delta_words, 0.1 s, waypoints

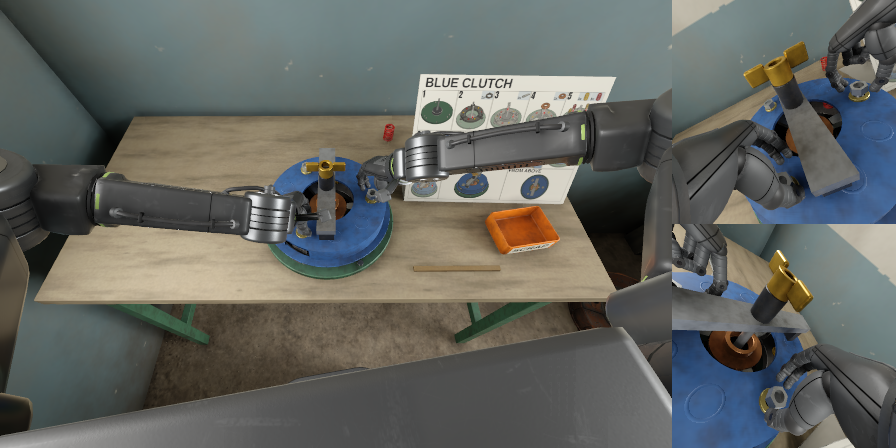R 80 521 406, 0 100 0, -58 0 82, 32, tips 12 17 104, 20 62 105, 5 62 105, -8 34 56, -18 33 51. L -63 526 327, 24 97 0, 16 -5 -99, 33, tips 13 -16 105, 20 -61 105, 5 -62 105, -8 -34 56, -17 -33 50. Base. Camera 1454, 0 85 52, 100 0 0

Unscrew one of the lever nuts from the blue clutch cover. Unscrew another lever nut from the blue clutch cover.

R left 1 cw 1 close 1t500500500i500500500m500500500r500500499l501500499 L left 11 up 4 near 11 cw 1 tipleft 11 close 2t500498500m500500500r500500499l499500500 B500500500
